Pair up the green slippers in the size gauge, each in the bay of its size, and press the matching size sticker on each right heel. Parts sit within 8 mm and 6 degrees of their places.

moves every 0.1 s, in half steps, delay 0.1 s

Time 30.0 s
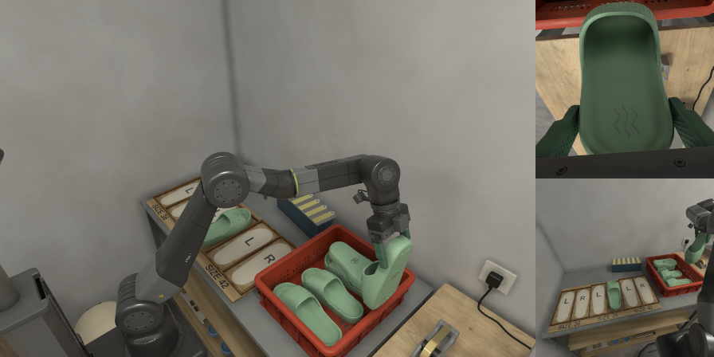C534 R575671404524593470577500563089e470612413

hold
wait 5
R494496501
hold
hold
hold
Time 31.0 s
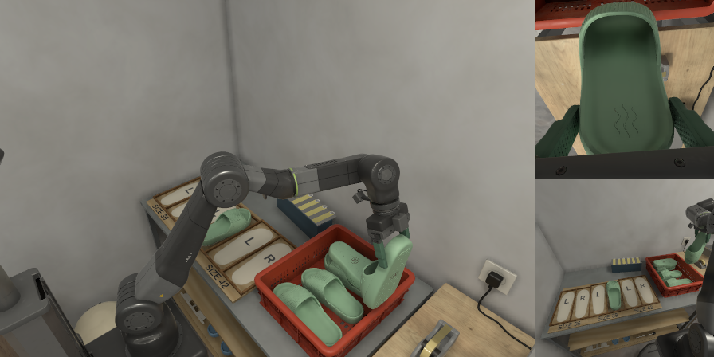C534 R575671405524593470577500563089e470612413

R478500517504508499504
R455502534508516497500
R433502552510524497500
R419504560514530498500
R415506565516532498500
R415506565516534498500
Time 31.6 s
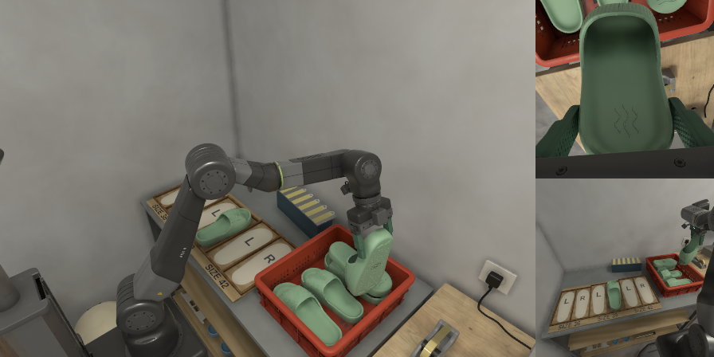C534 R563672415521594474587494549089e460606415

R414506567516534498500
R414506567516532498500
R415506565516532500500
R415506565514532500500
R417506566514532498500
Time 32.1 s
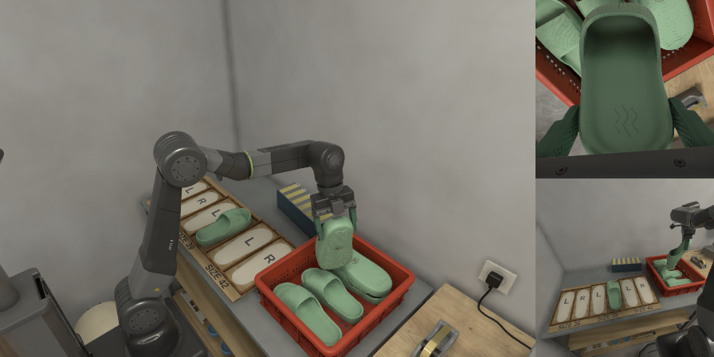C534 R541675433517597483597487519089e445599416

R416506568516534498500
R417506566518534498500
R417506566516532498500
R417506566516532498500
R417506566516532498500
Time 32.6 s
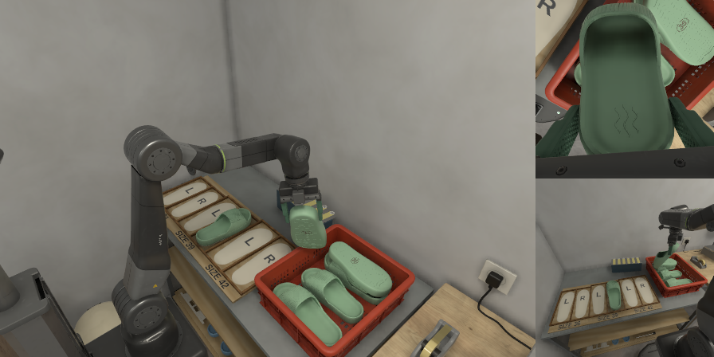C534 R519677451515599492598484486089e431595415

R417506566516532498500
R417504566516532498500
R419506566516532498500
R419508566516532498500
R419512566516532498500
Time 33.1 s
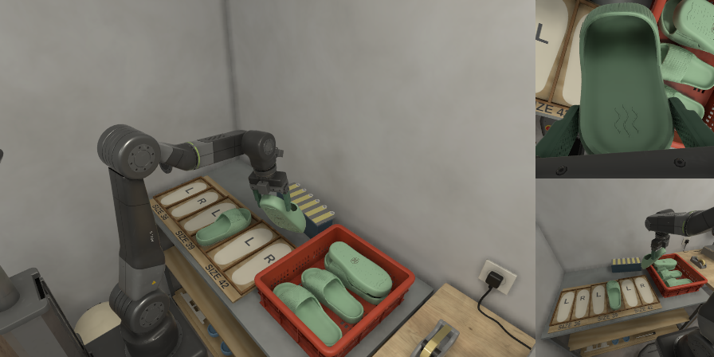C534 R497679470517599501588486455089e420592413

R419516566516530498500
R421524566514526498500
R423534564512522498500
R426544559510518499500
R432550554508514499500
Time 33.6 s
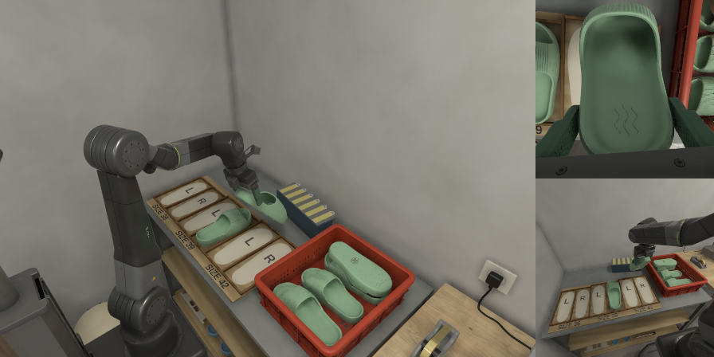C534 R475685488520597509573491432089e414592414

R446554545506510499500
R457554535504506501500
R471546522
R482534512
R493516505
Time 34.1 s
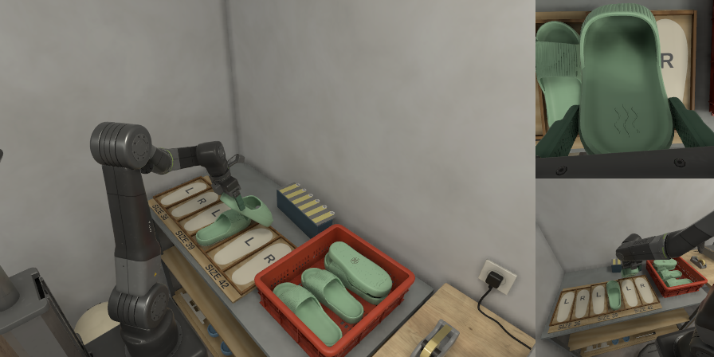C534 R462699499521597511566494426089e414594423

R498504500
hold
hold
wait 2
R504498497
hold
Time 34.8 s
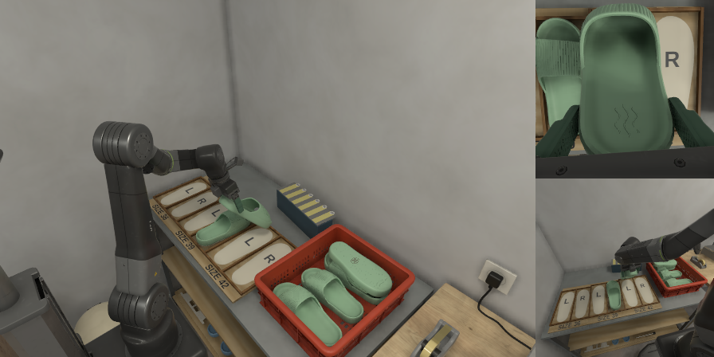C534 R461702500521597511567494426089e414594425

hold
R500498498500500498500
hold
R498502498
R500518498502500500500
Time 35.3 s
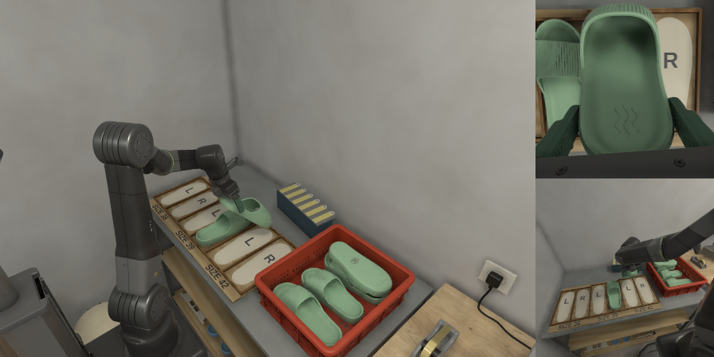C534 R461702500522597511567494426089e414594425

R502540498
R500554498502502500500
R496558497
R489556490
R484554484502500500500
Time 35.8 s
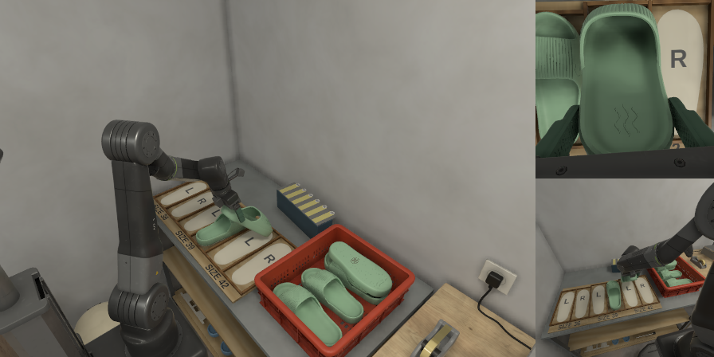C534 R461714500522597512566495425089e416596431

R479552479
R477554479
R476554481
R476552481
R480554481
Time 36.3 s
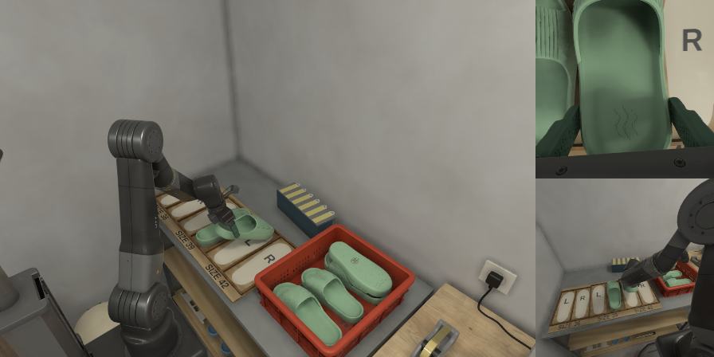C534 R455729495522597513566495425089e416599438

R484556484
R487558488
R491556491
R495546493
R497534496
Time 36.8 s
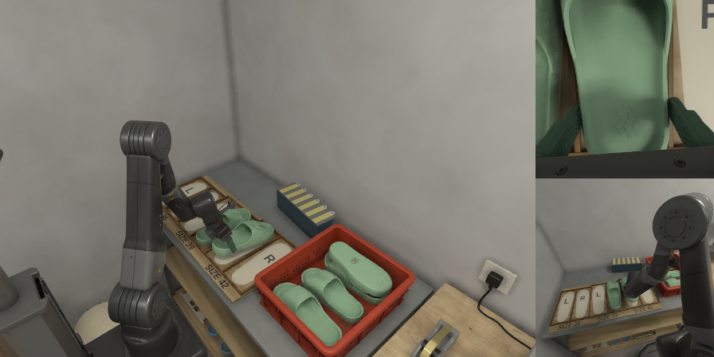C534 R451744492522597513566495425089e417605449

R499526496
R501526496
R502524498
R500522498500500500504
R500514498
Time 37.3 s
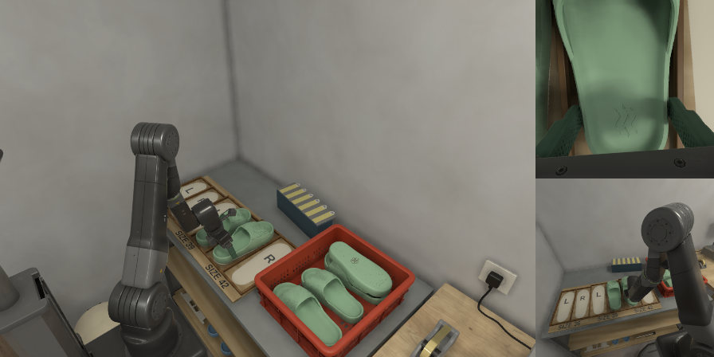C534 R451751492521597513566496425089e420610457

hold
hold
hold
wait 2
R500500500500500500500
hold
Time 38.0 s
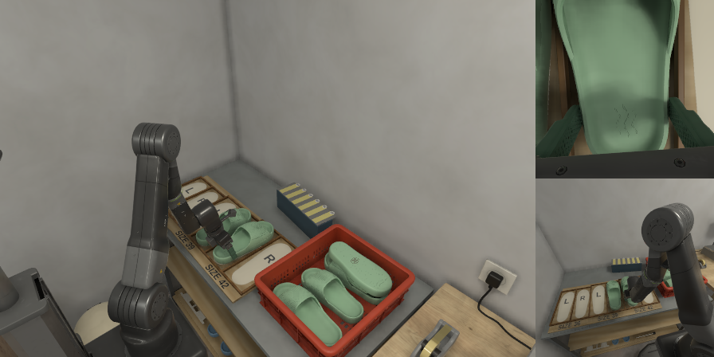C534 R451751492521597514566496425088e421610457

hold
hold
R500498498
hold
hold
hold
R500500500500500500512
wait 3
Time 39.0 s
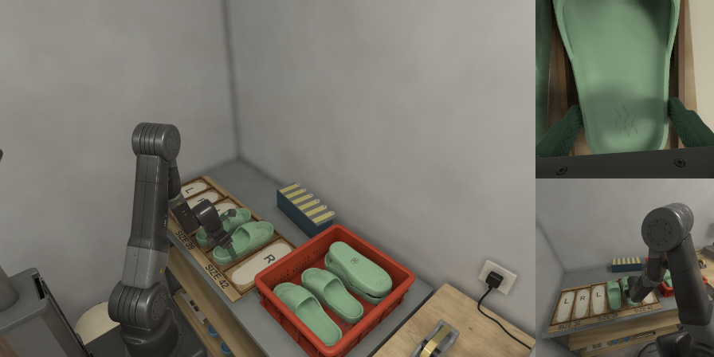C534 R451751492521597514566496425088e421610457

R500500498
hold
hold
R500498498
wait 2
R500480498498500500500
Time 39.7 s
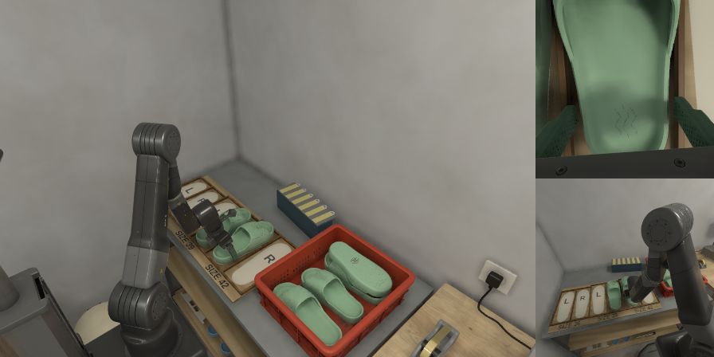C534 R451752492521597514566496425100e421610457

R501458496
R507436495498498500500
R519424494496492499500
R542424489492484501500
R562432486488476502500
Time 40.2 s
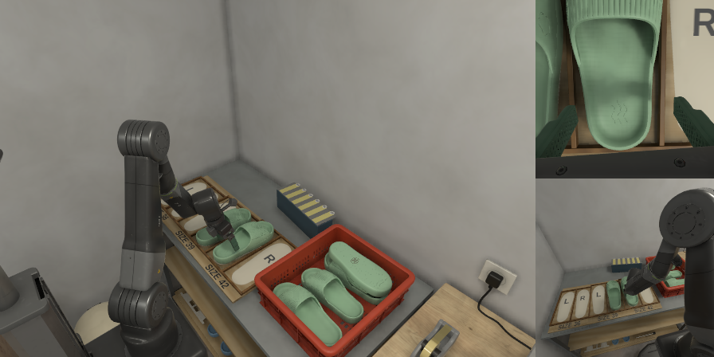C534 R454737491521597512569494428100e417603446

R577442484486470502500
R583448483486468502500
R585452481484468502500
R583454481484468502500
R583458483486468502500
